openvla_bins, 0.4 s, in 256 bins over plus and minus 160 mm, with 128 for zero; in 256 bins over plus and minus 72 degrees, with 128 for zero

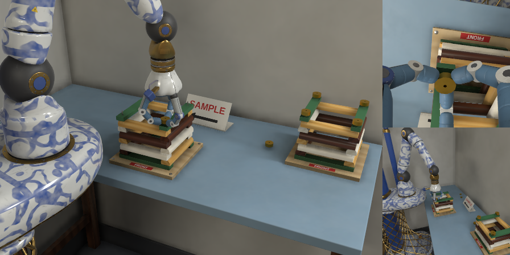R -68 -10 1148, 0 89 45, -67 -33 66, 19, tips 0 -18 131, 14 8 131, -16 9 131. Base. Camera 1463, 0 -89 -46

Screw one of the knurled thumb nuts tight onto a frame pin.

127 128 128 128 209 169 7 128 128 128 128 128 128 128 128 128 128 128 128
